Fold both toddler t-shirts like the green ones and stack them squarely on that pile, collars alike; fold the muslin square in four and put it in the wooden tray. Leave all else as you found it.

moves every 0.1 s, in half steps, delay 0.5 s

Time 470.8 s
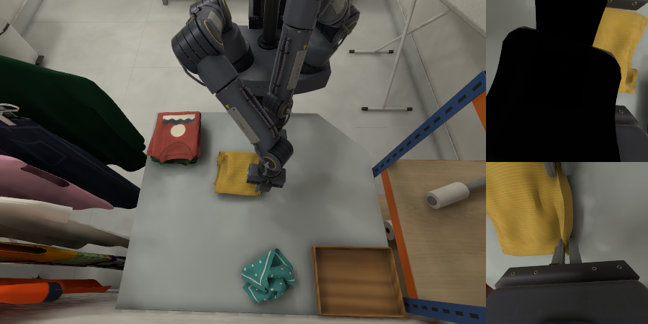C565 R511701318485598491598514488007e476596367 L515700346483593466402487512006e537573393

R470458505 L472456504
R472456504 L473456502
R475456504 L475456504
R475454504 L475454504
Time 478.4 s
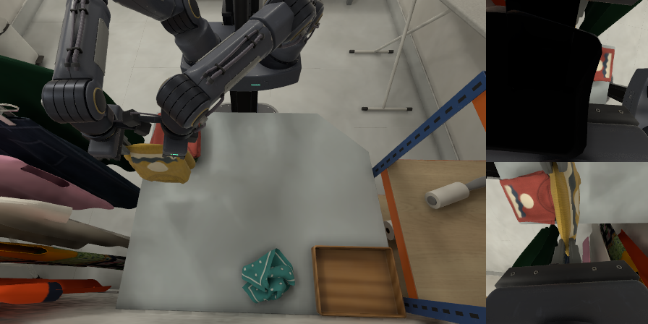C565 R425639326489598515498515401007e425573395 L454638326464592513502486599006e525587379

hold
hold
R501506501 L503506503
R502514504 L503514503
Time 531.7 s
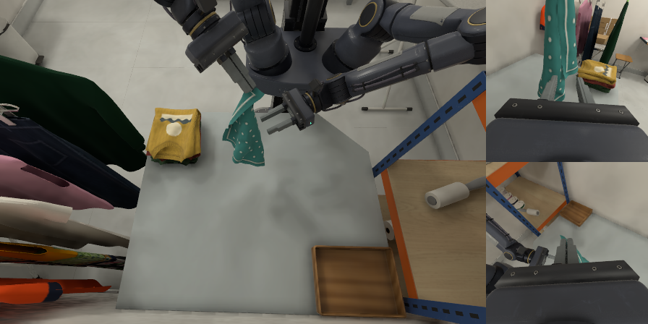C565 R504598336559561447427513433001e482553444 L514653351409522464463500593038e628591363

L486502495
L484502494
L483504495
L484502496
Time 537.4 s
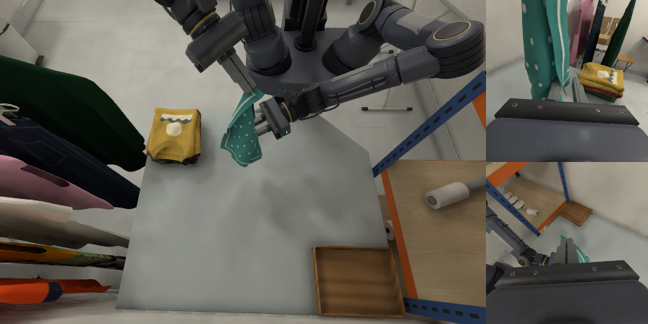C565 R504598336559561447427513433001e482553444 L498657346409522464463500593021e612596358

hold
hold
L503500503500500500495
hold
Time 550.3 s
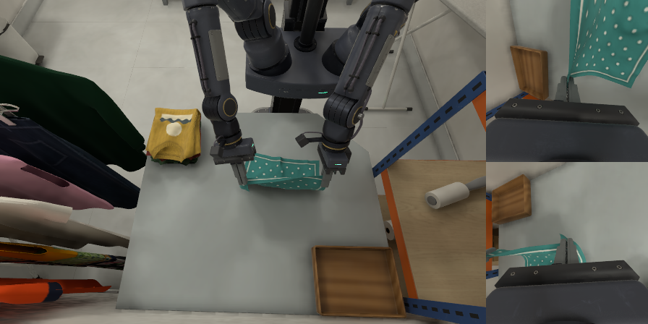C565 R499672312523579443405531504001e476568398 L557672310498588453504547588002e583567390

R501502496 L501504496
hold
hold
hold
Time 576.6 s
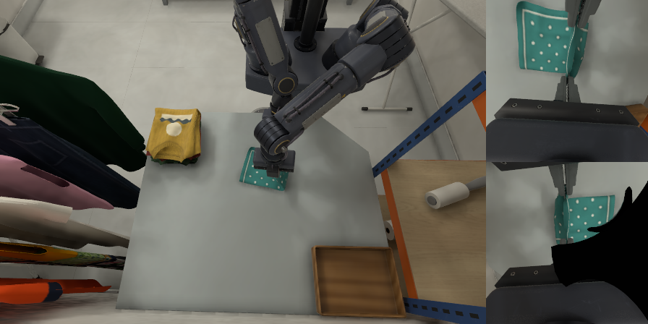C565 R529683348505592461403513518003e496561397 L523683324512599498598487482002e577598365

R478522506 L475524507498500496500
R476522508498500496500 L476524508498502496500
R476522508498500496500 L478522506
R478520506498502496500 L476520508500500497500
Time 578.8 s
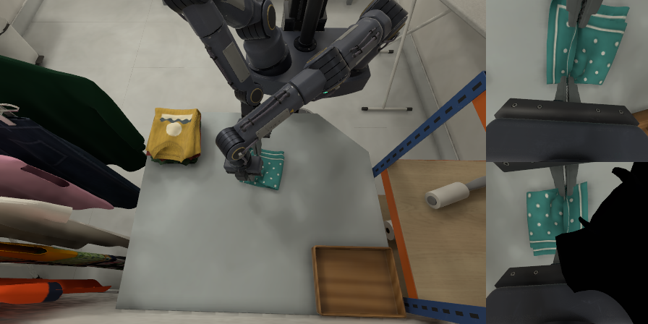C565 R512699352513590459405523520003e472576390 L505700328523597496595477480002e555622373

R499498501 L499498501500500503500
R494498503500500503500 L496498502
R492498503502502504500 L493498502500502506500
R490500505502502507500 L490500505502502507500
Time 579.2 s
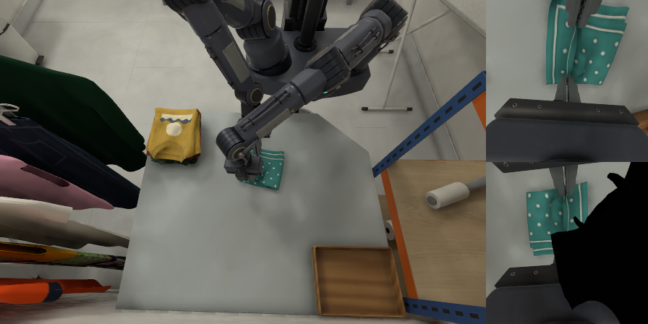C565 R512699352513590459405523520003e472576390 L505700328523597496595477480002e555622373

R489500503502502507500 L490498502500502508500
R489500503502500507500 L490500502500502506500
R492498503502500504500 L492498503500502506500
R494498503502500504500 L493500505
R497498503500502503500
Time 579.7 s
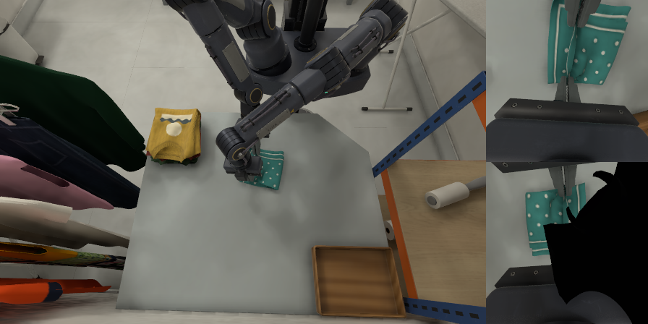C565 R511699352511591459404521521003e472575390 L504700328521598496596479480002e555622373

hold
L501498501499500501500
R501500501
hold
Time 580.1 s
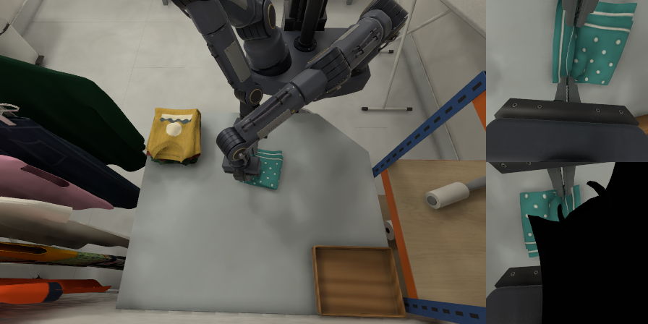C565 R508699352507591460404517521003e475574390 L502700328516599497596483478002e556622372

hold
R501498501500500500510 L504498501500500500504
R501498501500500500506 L504498501500502500507
L503498500
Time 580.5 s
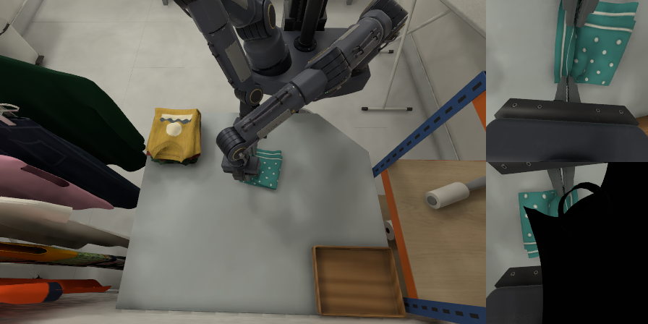C565 R508699353506592460404516522003e476574390 L501700328515599496596484478002e556621372

L501498501500500500500
L500498503
hold
hold
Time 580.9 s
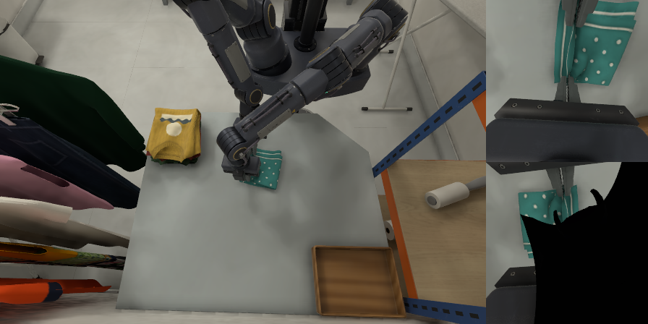C565 R507699352506592460404516522003e475574390 L501700328515599496596485478002e556621372

hold
hold
hold
hold
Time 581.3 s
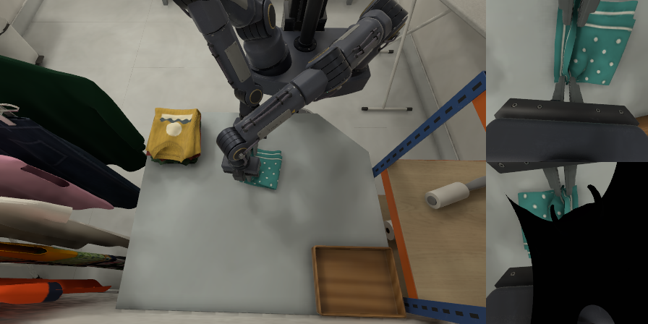C565 R507699352506592460404516522008e475574390 L501700328515599496596484478009e556621372

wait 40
R500500503500500500505 L503498503500500500505
L500498503
R499498501500500500508 L500498503500500500508
R499498501500500503500 L497500503500500503500
R496498502499500504500 L497500503500500506500
R493498505500500506500 L494498503500500506500
R489498506500500508500 L490498505499500507500
R487498505500500508500 L486500506500500508500
R485500505500500508503 L486500506500500508503
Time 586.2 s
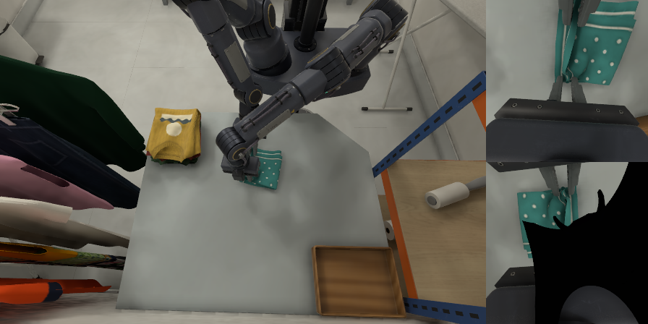C565 R507699352506592460404516522016e476574390 L501700328515599497596484478017e555622372

R483500506502500510500 L485500505500500508500
R483500506502500510500 L483498506499500510500
R485498505500500508500 L486498506499500510500
R486498503500500508500 L486498506500500508500
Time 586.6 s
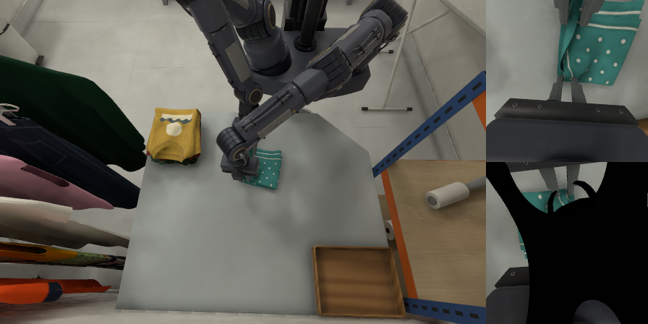C565 R505699353502592460403512522016e477573390 L499700328511599497597488478017e556621372

R490496505 L489496506500500506500
R492494503 L492492503
R490488505 L492488503
R492484503 L493484505
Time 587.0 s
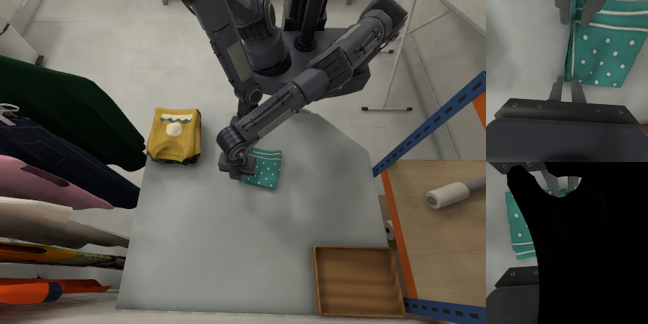C565 R502699354497592461403506522019e479572389 L496700329505600497597494478017e557620372

R496484504 L496484504
R497486503 L499486501
R499484504 L503486500
R500480508 L508482500
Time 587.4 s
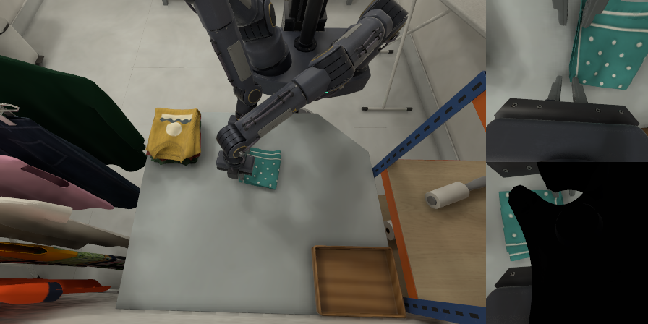C565 R499699354493592462402502522019e480571391 L493699330501600497598498478020e556620372

R502472513 L514472499
R502464515 L518466498
R501460517e514468546 L520462496
R501458517 L521460495
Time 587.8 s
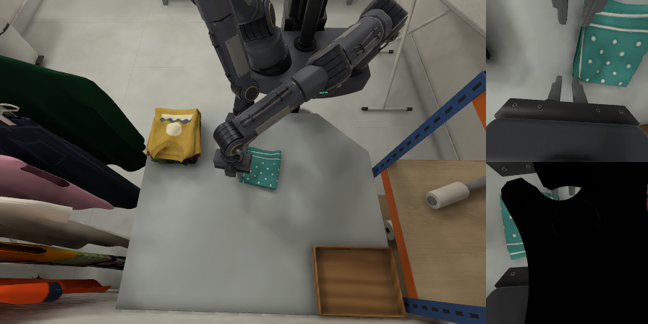C565 R497696355493592462402502522019e481568393 L491697330501600497598498478020e556620373

R499460518 L520462496
R501462517 L521464498
R502468513 L517470499
R502476510 L511478500
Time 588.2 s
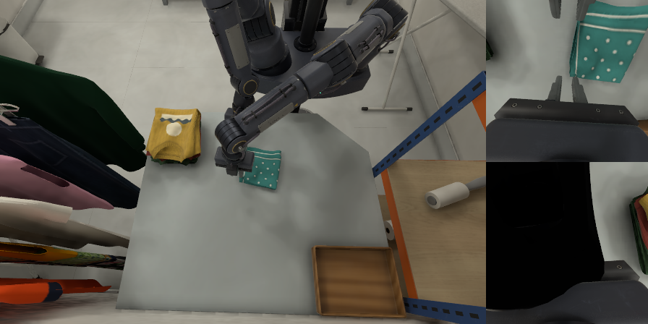C565 R497691357493592462402502522019e483563399 L493692330501600497597498478020e558615372

L506488500
hold
hold
hold
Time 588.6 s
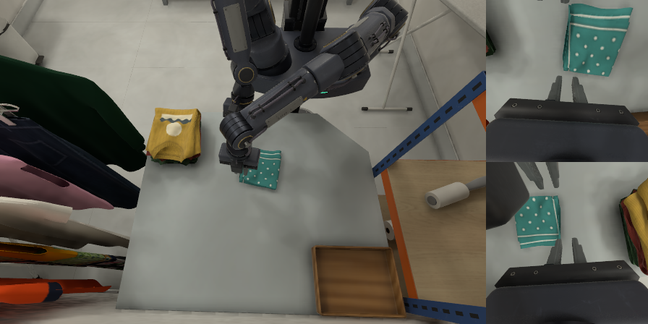C565 R497683360493592461402502522019e487557411 L497685328501600497597498478020e562609370

R503498503 L503498503
R506498503 L506498503 B500499500
R509498503 L510498501 B500497500
R513498501 L513498501 B500495500
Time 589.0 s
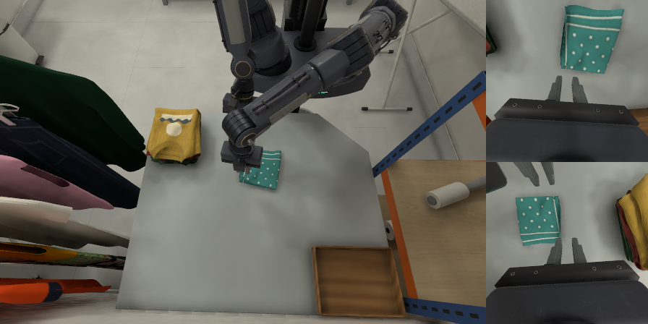C565 R497680361493592462402502522019e488555415 L498682328501600497598498478020e563607370

R516498501 L516498501 B500492500
R521498501 L521498501 B500490500
R524500501 L524498501 B500489500
R527500500 L528498502 B500488500
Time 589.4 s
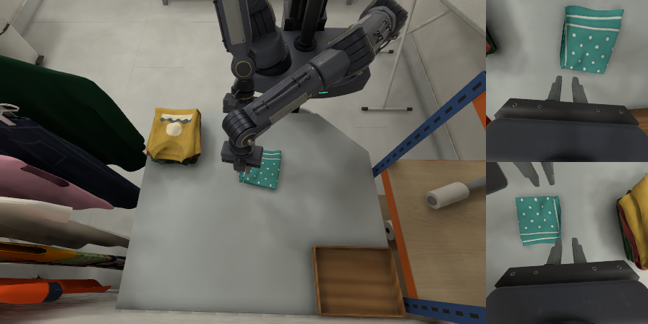C565 R497680361493592462403502522019e488555415 L499682328501600497597498478020e563606370

R531498502 L530498500 B500486500
R534498502 L533498500 B500484500
R533500500 L534498499 B500484500
R534500499 L535498500 B500484500
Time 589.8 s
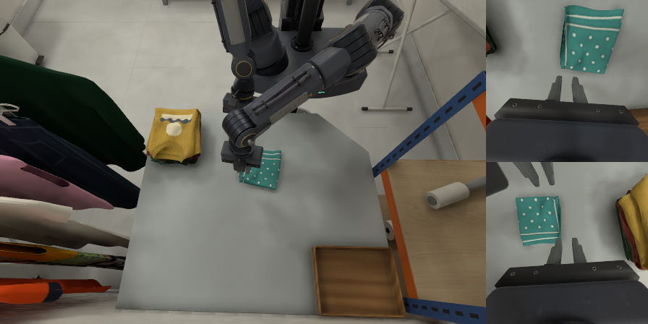C565 R497680361493592462403502522019e486555414 L498682328501600497597498478020e563604369

R537498499 L538498500 B500483500
R534498502 L534498502 B500483500
R534498502 L531498502 B500484500
R531498502 L530498500 B500485500
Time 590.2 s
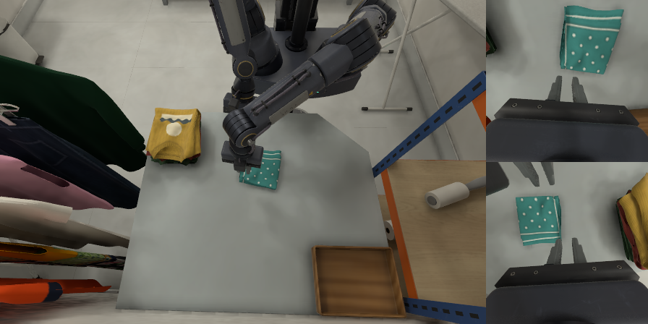C565 R497680361493592462402502522019e483555412 L499682328501600497598498478020e563600368

R531498499 L531498499 B500486500
R527500500 L527498500 B500487500
R524498501 L524498501 B500489500
R520498502 L520498502 B500491500
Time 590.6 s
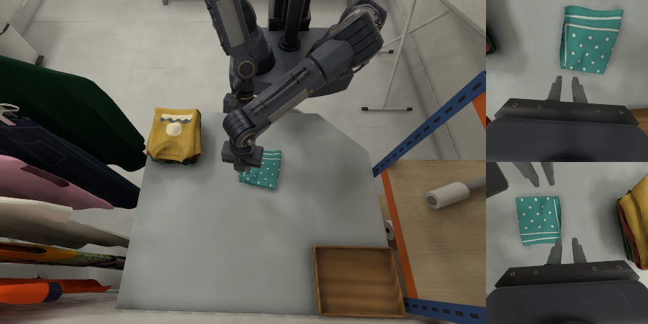C565 R497680361493592462403502522019e478555409 L498682328501600497597498478020e561595367

R514498502 L516498504 B500493500
R513500501 L513498501 B500495500
R507500501 L507500501 B500497500
hold
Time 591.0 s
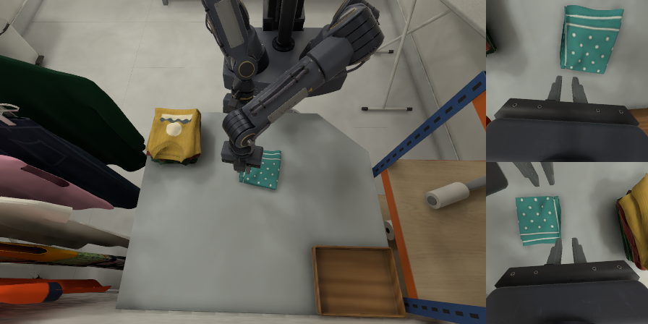C565 R497680361493592462402502522019e476556408 L499682328501600497597498478020e561593367

L503498503
hold
R501498501
hold
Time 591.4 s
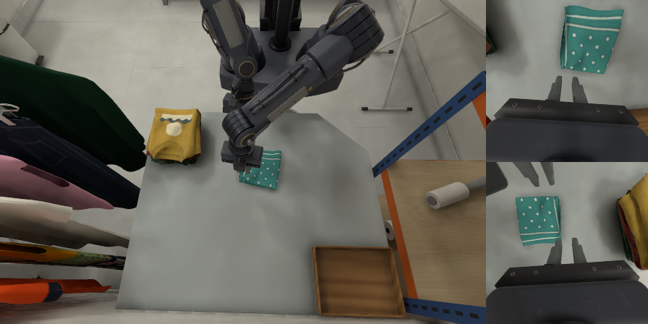C565 R497680361493592462402502522019e475556407 L498682328501600497597498478020e560592367

hold
R499496504 L507498504497500500500
R496492507 L513498504494500503503
R492486512497498500500 L521498503492500503500
R491482513496498502500 L528500505490498505504
R488478516496498502500 L533500506486498506500
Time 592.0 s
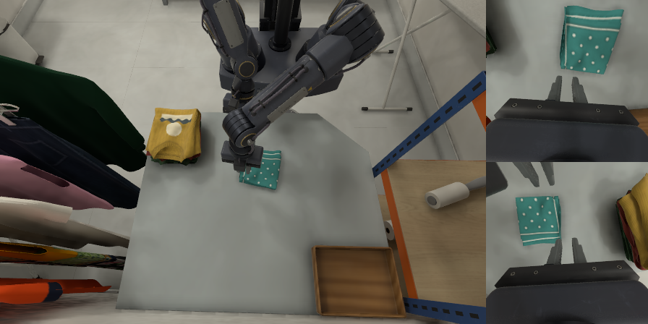C565 R497680361493592462402502522019e475556407 L499682328501600497597498478020e560592367

R485474519496498502500 L539500508482498508500
R484472520496498502500 L540502510482500508500
R484472520496498502500 L540504510482498508504
R485474519494498500500 L539504511480498506500
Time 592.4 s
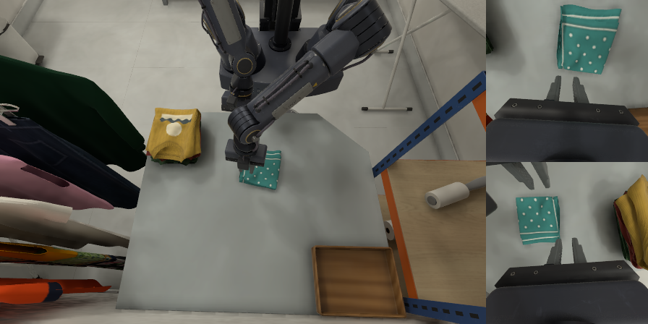C565 R496678362494592460402502521019e473555409 L502682328500600492598499478024e562589367

R485474519494498500500 L537504513479498508500
R482472519496498502500 L534504513481500509500
R482472519496498502500 L534506513481500509503
R485472519496498502500 L533506514480498506500
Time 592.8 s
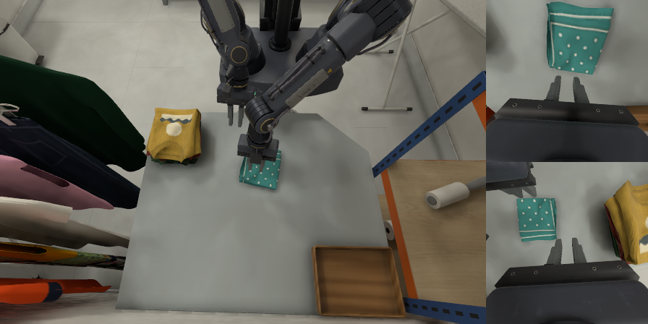C565 R493673366493590458402502520019e469553418 L509683330494598481598502479028e569581371

R485474519496498502500 L532508513480498506500
R488478516496500502500 L526510513483498506500
R492484512496500502500 L528514517489498503500e456488536
R495488509 L526514519492498503500e518504487
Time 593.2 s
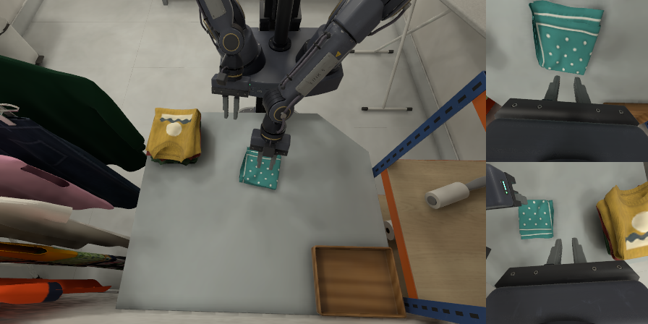C565 R489667369493589454402502518019e463552429 L517684332489594467598505479031e571574377

R496488507 L525512512486498506503e560516452
R496490507499500501500 L521514506481498509500
R497492506 L514518508481500509500
R499496504 L507520507485500508500
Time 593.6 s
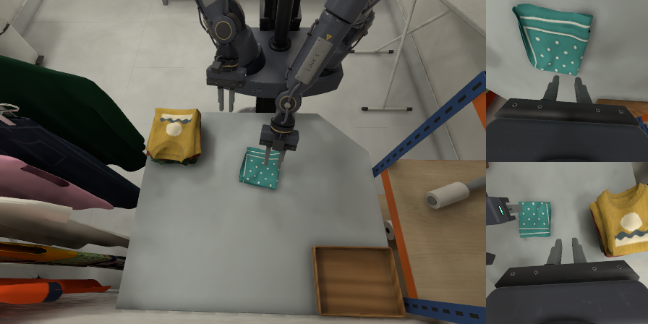C565 R486663373493587452402502517019e457553441 L522686335485588455598507480031e563568387

L503524506489500506500
L500526503
L499526501
L500526500
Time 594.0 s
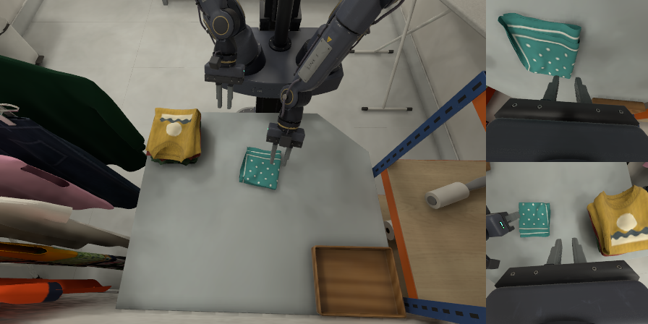C565 R485661374493587451401501517019e455554446 L527690337482583447598508480031e570570381

L500520500
L500516500
L499508499
hold
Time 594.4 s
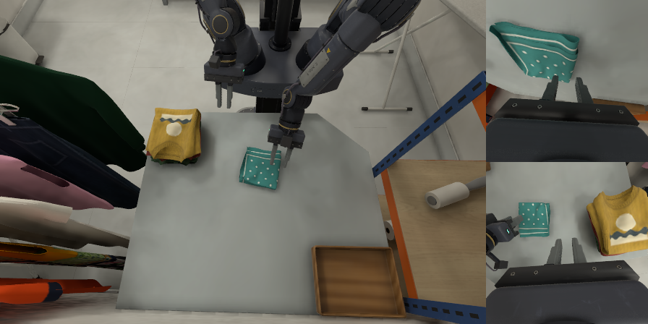C565 R485660374493587451401501517019e455554447 L528696338480579442597510480034e572578372

hold
hold
hold
L501500501
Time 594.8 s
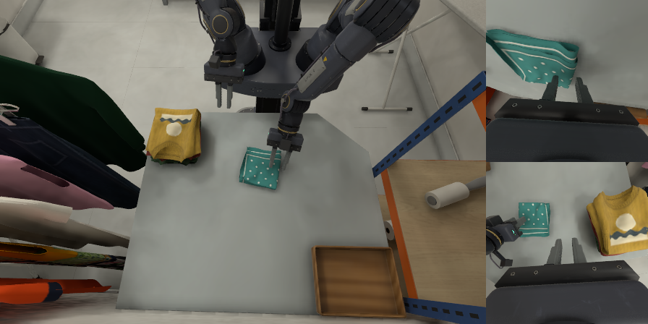C565 R485660374493587451401501517019e455554447 L527699337480579442597510480034e572582370

L500502500
L501502499
L501502499
L501502499
L499502499
L499502499
L500502500
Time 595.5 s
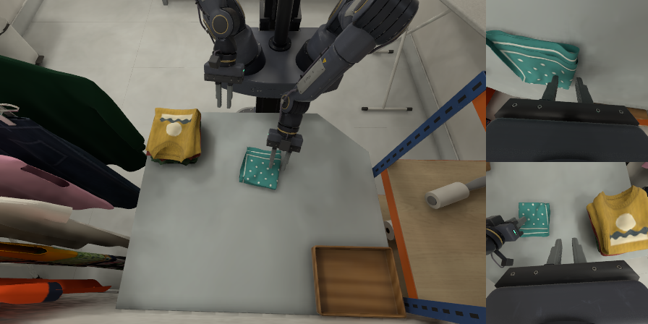C565 R485660374493587451401501517019e455554447 L527700337480579442597510480034e571582369

L501502499
L501502499
L500502500500500500495
L497502500
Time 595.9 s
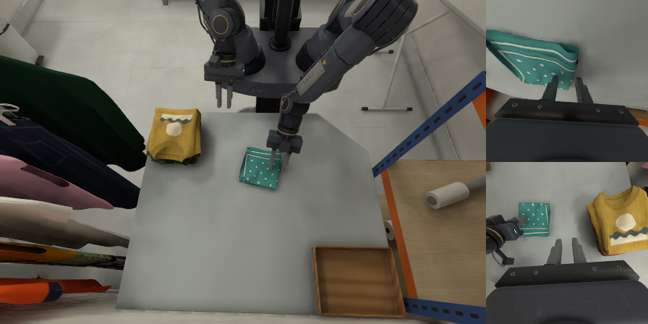C565 R485660374493587451401501517019e455554447 L527700336480579442597510480034e571583369

L494502500499500501489
hold
L496500502500500500493
L494500503
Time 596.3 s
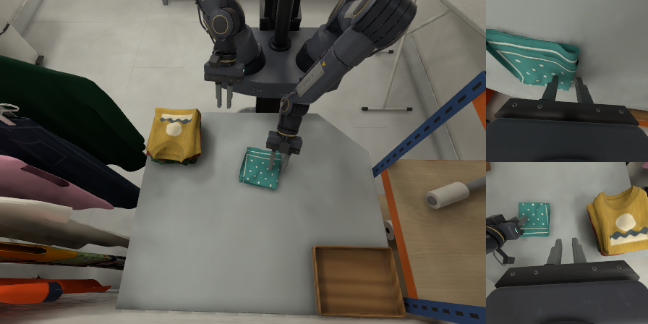C565 R485660374493587451401501517019e455554447 L527701336479579442597510480034e571584369

L493500502500500500494
L494500500
L494502500500500500496
L494502500
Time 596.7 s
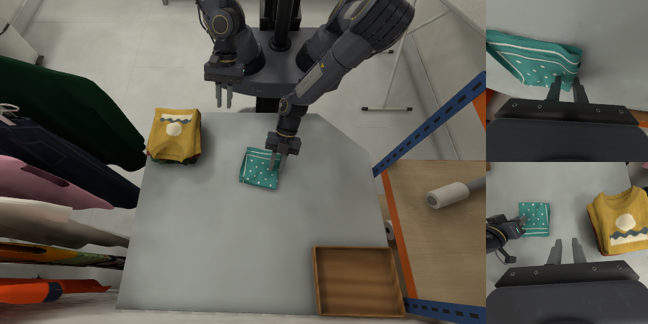C565 R485660374493587451401501517019e455554447 L526702336479578441597511480023e571584368

L493502502500500500495
L493504502500500500495
L494502503500500500495
L497502503
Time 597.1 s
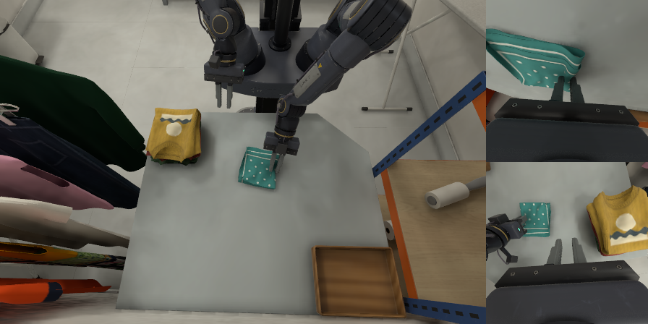C565 R485660374493587451401501517019e455554447 L525702336479579442597511480012e569585368

L497504503
hold
hold
hold
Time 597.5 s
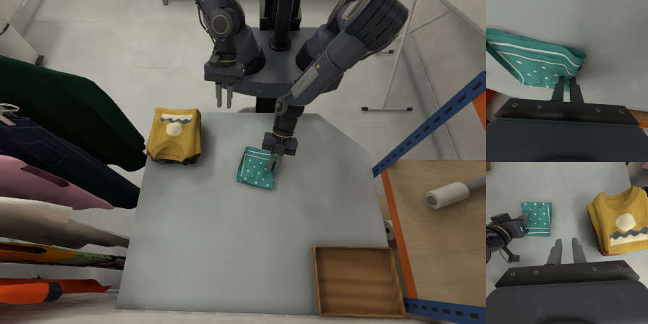C565 R485660374493587451401501517019e455554447 L523702335479578441597510480010e568585368

L500496503500500500500
L500492503
L500488503
L500482503
L501472501
